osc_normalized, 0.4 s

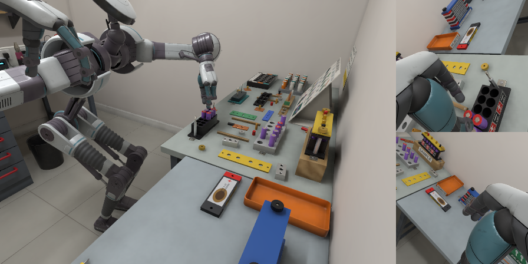R 340 -542 1161, 1 0 -100, 100 1 1, 119, tips 21 -14 152, 30 130 154, 6 130 155. L 594 -52 926, 2 -1 -100, -50 86 -2, 16, tips 21 -32 153, 23 -84 155, 9 -54 87. Base. Camera 733 -971 1296, -16 86 -49, 98 20 2

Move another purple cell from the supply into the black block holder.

[0.000, 0.000, 0.000, 0.000, 0.000, 0.000, -1.00, 0.000, 0.000, 0.000, 0.000, 0.000, 0.000, 0.000, 0.000, 0.000, 0.515, -0.165, -0.012, 0.008, 0.008, 0.014, 0.72, 0.000, 0.000, 0.000, 0.000, 0.000, 0.000, 0.000, 0.005, 0.013, 0.000, 0.000, 0.000]
